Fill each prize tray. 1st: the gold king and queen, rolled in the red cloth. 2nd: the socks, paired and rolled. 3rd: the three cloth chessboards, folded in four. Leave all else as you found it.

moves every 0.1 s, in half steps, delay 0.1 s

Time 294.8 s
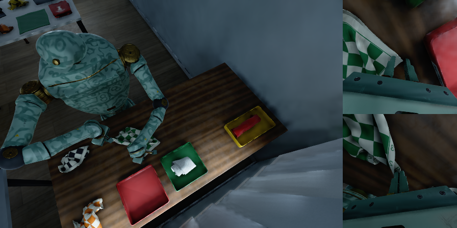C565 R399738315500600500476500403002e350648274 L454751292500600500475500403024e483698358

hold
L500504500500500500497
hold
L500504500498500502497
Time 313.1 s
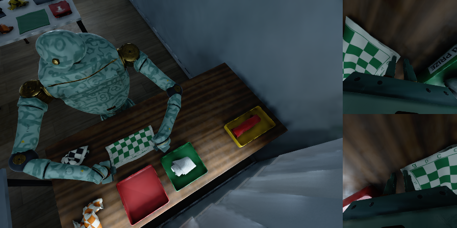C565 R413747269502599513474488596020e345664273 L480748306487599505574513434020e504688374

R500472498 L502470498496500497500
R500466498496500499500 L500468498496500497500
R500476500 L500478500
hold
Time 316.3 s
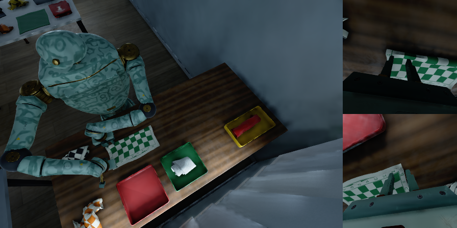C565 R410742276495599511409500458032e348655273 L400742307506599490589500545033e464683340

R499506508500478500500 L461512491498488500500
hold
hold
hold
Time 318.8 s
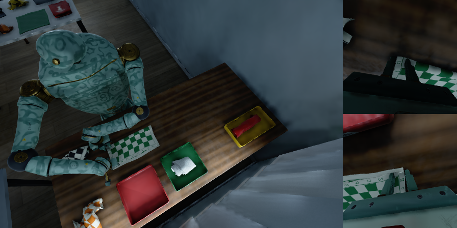C565 R410749276495599510413501450026e349660273 L396750305506599489587500550027e458688341

R496508499500500502497
L498504500500500500497
R496506499500500502497
L498504500500500502497
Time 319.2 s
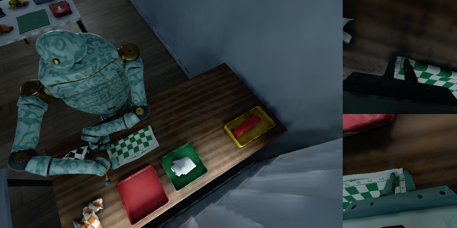C565 R410749276495599510413501450021e349660273 L396750305507599489587499550022e457688341

R496508499500500502497
L500504500500498500497
R498506500500500502497
L500504500500500500497
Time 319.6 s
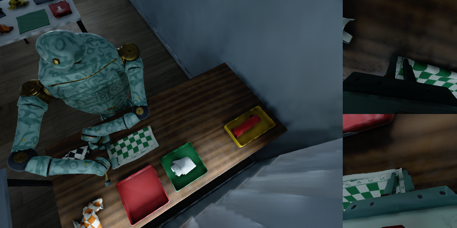C565 R410749276495599510413500450018e349660273 L395750305507599489586500550017e457688341

R498508500500500502497
L500504500500500502497
hold
L502504500500500500497
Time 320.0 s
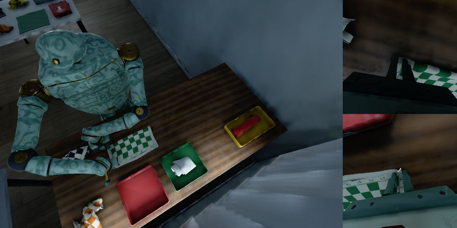C565 R410749276494599510413500450016e350660273 L395750305506599489586501550014e458688341

hold
L502504500500500500497
hold
hold
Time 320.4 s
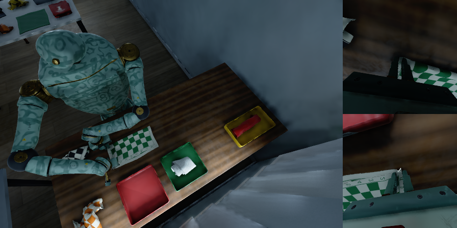C565 R410749276494599510413500450016e350660273 L395750305506599489586501550010e458688341

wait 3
R498506500500500500494 L502504500500500498497
R498504500
R500504500500500500496
L502504500500500500497
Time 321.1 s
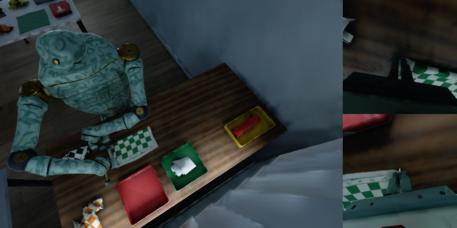C565 R410749276494599510413500450012e349660273 L395750305506599489586500550008e457688341

R500504500500500502497
hold
R500504498500500500497 L500506502502500500500
L500506502502500500497
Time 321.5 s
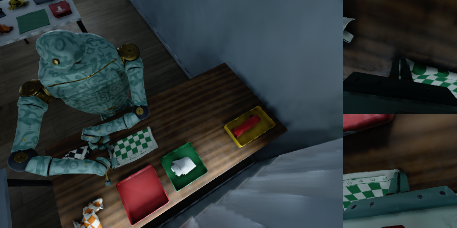C565 R410749277494599510413500450004e350660273 L395750305506599489586500550006e458688341

hold
R498504498500500500504 L500506500500500500504
R500498498 L500500500e502508502
R500490498 L502494502
R500484498 L502490502
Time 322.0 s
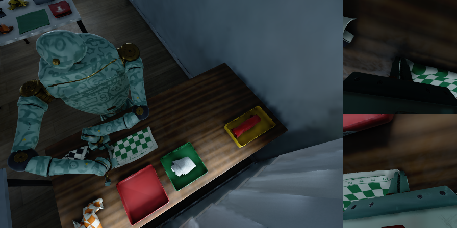C565 R410749277494599511413500450004e350660273 L395749305506599489586500550005e458688341

R502482500 L500486502502500500504
R502482500 L497484504
R500482500 L499484504500500500504
R500488498 L500490502
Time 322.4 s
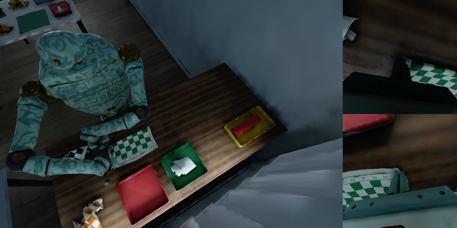C565 R410745277494599511413500450004e349657273 L396746305506599489586500550002e458686340

hold
hold
hold
R513476506 L505476507
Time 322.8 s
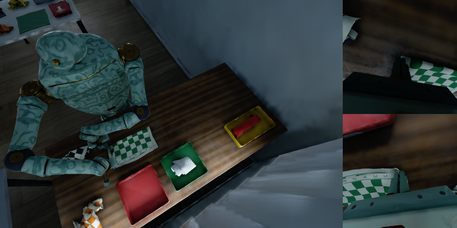C565 R410744276494599511413500450004e349657273 L396746305506599489586500550002e458686340

R526454513500500500500 L512454512
R532442516e523464506 L520444515
R530442513502500500500e523466506 L524446516
R527444511502502500500e517466507 L524446516502502500500
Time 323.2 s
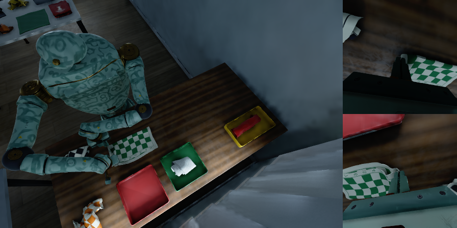C565 R415735279493599511413500450004e352653274 L399736307506599488586500550002e462680339

R525444508502504500500e515470507 L526446516502504500500
R525444508500506500500 L528444517502506500500
R525444508500506500500 L528446517502508500500
R525444506502506500500 L528446517502508500500
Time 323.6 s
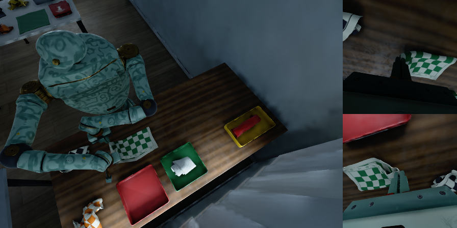C565 R421722282493599514412500453004e356645276 L406723310506599488588501547002e471669339

R525444506502508500500 L528446517502506500500e529464507
R525444508500508500500 L528446517502506500500e529466509
R523444506500508500500 L528446517502508500500e529462511
R520444503498510500500 L528446515500510498500e526460513
